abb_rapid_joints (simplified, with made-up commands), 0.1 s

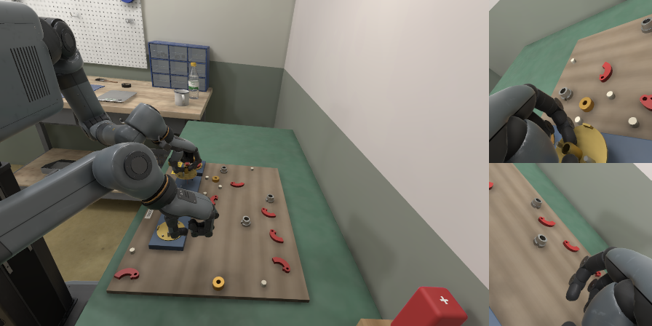R joints 16 53 -41 129 25 -70 45, 501 -141 108, 0 0 -100, 95 30 0, 12, tips 17 27 108, 26 66 109, 6 44 75, -13 40 66. L joints 1 20 -43 123 -24 -107 81, 435 154 77, 1 2 -100, -74 -68 -2, 2, tips 17 -32 107, 25 -56 109, 6 -45 64, -14 -43 57. Torso joints 744. Base. Camera 558 -513 512, 8 86 -51, 99 -4 10
T_ROB_R: MoveAbsJ [16.0,52.7,-40.5,128.8,24.5,-69.7,44.6], v10, fine, tool0;
T_ROB_R: g_MoveTo 11.8;
T_ROB_R: Set_thumb [17.1,26.6,107.5];
T_ROB_R: Set_index [25.7,66.0,109.2];
T_ROB_R: Set_middle [5.6,43.8,74.5];
T_ROB_R: Set_ring [-13.1,40.3,66.4];
T_ROB_L: MoveAbsJ [1.4,20.5,-43.3,122.9,-23.6,-106.8,80.7], v10, fine, tool0;
T_ROB_L: g_MoveTo 2.4;
T_ROB_L: Set_thumb [16.8,-31.7,107.4];
T_ROB_L: Set_index [24.8,-56.4,108.7];
T_ROB_L: Set_middle [5.6,-44.8,64.0];
T_ROB_L: Set_ring [-13.6,-42.9,56.7];
Set_torso [743.5];
Set_base [0.0,0.0,0.0];

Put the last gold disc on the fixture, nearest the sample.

T_ROB_R: MoveAbsJ [16.0,52.8,-40.5,128.9,24.5,-69.7,44.6], v10, fine, tool0;
T_ROB_R: g_MoveTo 12.0;
T_ROB_R: Set_thumb [17.4,26.8,107.7];
T_ROB_R: Set_index [25.9,66.3,108.5];
T_ROB_R: Set_middle [5.6,43.8,74.6];
T_ROB_R: Set_ring [-13.3,40.6,66.0];
T_ROB_L: MoveAbsJ [1.4,20.1,-44.0,121.4,-25.2,-106.6,82.5], v60, fine, tool0;
T_ROB_L: g_MoveTo 0.0;
T_ROB_L: Set_thumb [18.1,-36.4,105.6];
T_ROB_L: Set_index [24.8,-51.7,106.1];
T_ROB_L: Set_middle [5.6,-44.8,64.7];
T_ROB_L: Set_ring [-13.4,-42.9,56.7];
